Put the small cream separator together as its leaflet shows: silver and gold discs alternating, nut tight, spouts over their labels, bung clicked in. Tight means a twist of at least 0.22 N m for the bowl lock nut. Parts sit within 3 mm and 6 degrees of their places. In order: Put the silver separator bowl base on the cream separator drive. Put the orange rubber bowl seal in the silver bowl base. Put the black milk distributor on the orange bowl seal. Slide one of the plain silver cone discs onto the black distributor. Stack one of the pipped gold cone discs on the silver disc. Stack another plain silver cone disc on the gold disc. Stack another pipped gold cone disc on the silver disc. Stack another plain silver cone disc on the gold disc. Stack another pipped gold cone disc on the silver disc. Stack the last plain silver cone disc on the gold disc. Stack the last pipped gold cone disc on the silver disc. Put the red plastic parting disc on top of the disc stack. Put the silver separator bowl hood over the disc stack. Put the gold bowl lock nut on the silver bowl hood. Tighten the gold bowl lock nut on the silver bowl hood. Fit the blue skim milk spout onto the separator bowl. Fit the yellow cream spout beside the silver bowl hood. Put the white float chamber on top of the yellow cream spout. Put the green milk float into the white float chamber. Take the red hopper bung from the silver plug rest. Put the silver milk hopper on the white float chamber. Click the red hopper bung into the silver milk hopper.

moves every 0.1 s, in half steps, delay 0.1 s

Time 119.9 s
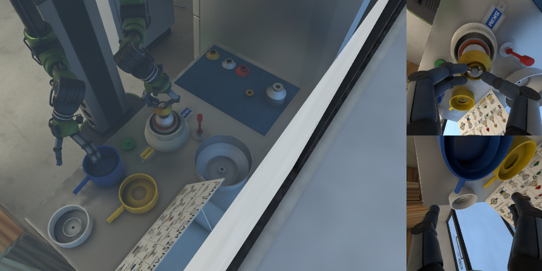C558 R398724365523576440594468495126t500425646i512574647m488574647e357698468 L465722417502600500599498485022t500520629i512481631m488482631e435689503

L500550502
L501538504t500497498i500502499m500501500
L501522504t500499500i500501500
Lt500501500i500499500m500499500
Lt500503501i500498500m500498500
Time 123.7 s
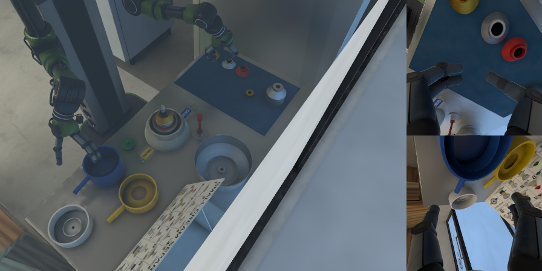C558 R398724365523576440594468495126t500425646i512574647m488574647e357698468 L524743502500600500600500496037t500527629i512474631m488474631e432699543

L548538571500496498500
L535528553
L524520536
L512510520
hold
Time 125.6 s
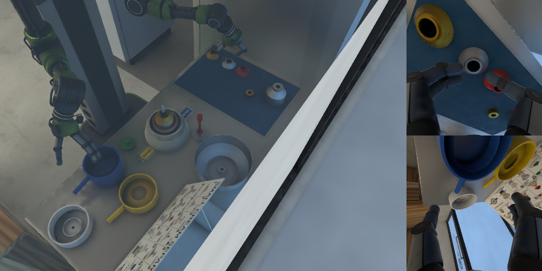C558 R398724365523576440594468495126t500425646i512574647m488574647e357698468 L533756515500600500600500498037t500527629i512474631m488474631e434699543

L498530500
hold
hold
Lt500496500i500504500m500505500
Lt500495500i500505500
Lt500495500i500505500m500506500
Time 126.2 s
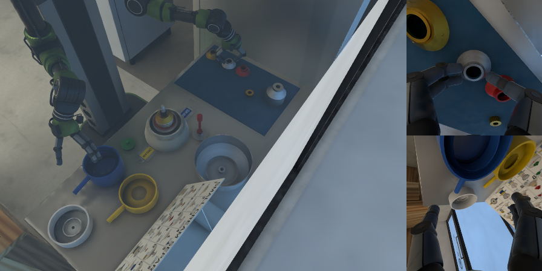C558 R398724365523576440594468495126t500425646i512574647m488574647e357698468 L533760515501600499600499498033t500526629i512476631m488476631e434699543

Lt500495500i500505500m500501500
Lt500495500i500505500
Lt500499500i500501500m500501500
Lt500499499i500502499m500503499
Lt500498499i500503498m500504499
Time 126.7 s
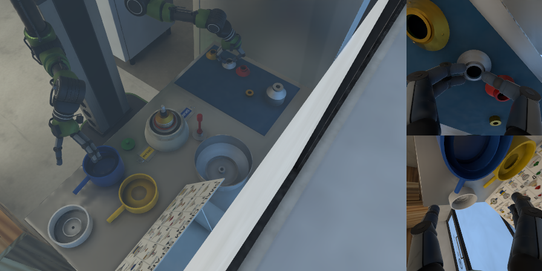C558 R398724365523576440594468495126t500425646i512574647m488574647e357698468 L533759515501600499600499498024t500521629i512479631m488480631e434699543

Lt500497499i500504498m500504499
Lt500497499
Lt500499499i500502499m500502499
Lt500499500i500502499
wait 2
L500496500t500499500i500502499
L498490498t500498500i500503499m500502499
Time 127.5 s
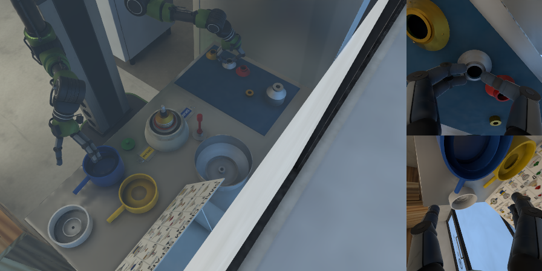C558 R398724365523576440594468495126t500425646i512574647m488574647e357698468 L533759515501600499600499498022t500519628i512480631m488481631e434699543

L490474488t500499500
L479458473
L461442448i500502500m500501500
L447436428
L437434413
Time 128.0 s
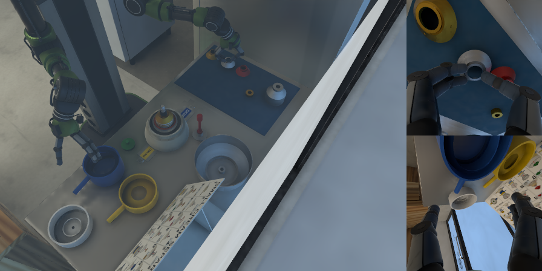C558 R398724365523576440595468495126t500425646i512574647m488574647e357698468 L529752509501600500600499498022t500520629i512481631m488482630e431699544

L433436406t500497499i500502499
L431440404m500502500
L429442402500502502500i500503499
L429442402t500497498
L429444402m500502499
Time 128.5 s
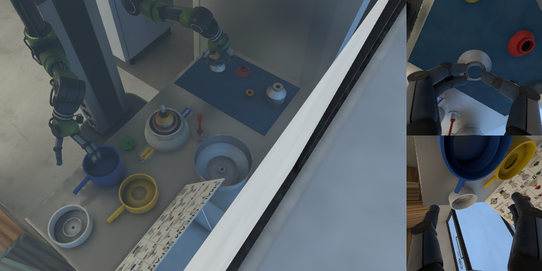C558 R398724365523576440595468495126t500425646i512574647m488574647e357698468 L515739488501600500600499498021t500519629i512481631m488482631e432699543

L431444402
L428448401
L428448401
L428450401
L428450401498502500500
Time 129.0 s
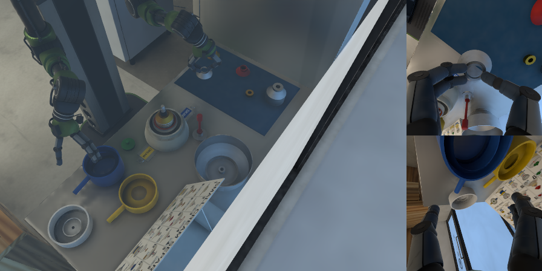C558 R398724365523576440595468495126t500425646i512574647m488574647e357698468 L500728467501600500600499498021t500519629i512481631m488482631e436698534

L428452399
L426454399t500497499
L426456399
L426458399t500498499i500502499m500501499
L426462399500502502500
